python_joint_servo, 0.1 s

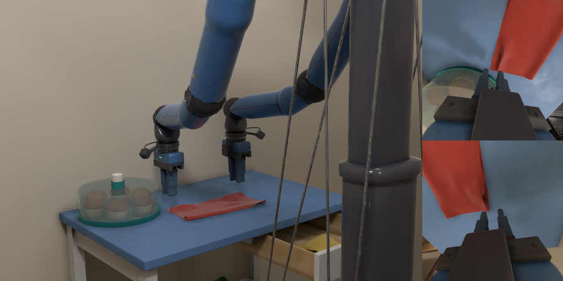R joints -9 28 52 0 -80 -80, 579 -135 878, -1 -1 -100, 100 -1 -1, 24. L joints -11 28 51 0 -79 -78, 581 115 880, 0 0 -100, -100 -1 0, 20. Torso joints 836. Base. Camera -984 1012 1401, 81 -55 -20, -56 -83 -3
right.servo_j([-0.163, 0.484, 0.902, -0.006, -1.393, -1.400])
right.gripper.move(0.024)
left.servo_j([-0.197, 0.496, 0.888, 0.002, -1.383, -1.365])
left.gripper.move(0.020)
torso.move(0.836)
base.move(0.000, 0.000, 0.000)

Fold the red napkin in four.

right.servo_j([-0.164, 0.461, 0.943, -0.005, -1.412, -1.289])
right.gripper.move(0.035)
left.servo_j([-0.190, 0.412, 1.080, 0.014, -1.485, -1.295])
left.gripper.move(0.060)
